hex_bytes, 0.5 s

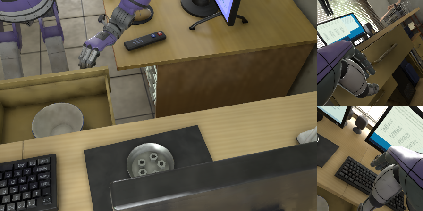R -325 443 455, 0 100 0, 22 0 -97, 96, tips 15 -12 123, 21 106 124, 4 106 125, -13 107 122. L -217 800 764, -32 78 -53, 41 62 67, 21, tips 15 -29 124, 21 -64 126, 4 -65 125, -12 -65 121. Camera 853, 3 80 60, 100 -4 0

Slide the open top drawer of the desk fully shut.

800800800800800800000800800800800800800800800800800800800589653A3D86C73472CCA9800800800800800800800800800800800800
